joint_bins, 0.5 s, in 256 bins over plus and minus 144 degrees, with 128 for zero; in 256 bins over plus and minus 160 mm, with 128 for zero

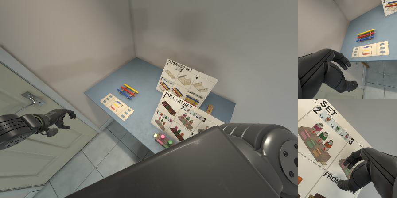R joints -65 12 -8 139 -68 -75 101, 145 -341 174, 17 -39 -91, 36 -83 42, 36, tips 12 15 104, 20 64 105, 5 64 106, -8 34 55, -18 32 50. L joints 110 78 -126 135 52 -49 52, 422 242 320, 0 0 -100, -94 33 0, 36, tips 13 -15 104, 20 -63 105, 6 -63 105, -8 -34 55, -18 -32 50. Torso joints 939. Base. Camera 117 -27 759, 53 -22 -82, -38 -92 0

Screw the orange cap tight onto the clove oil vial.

done
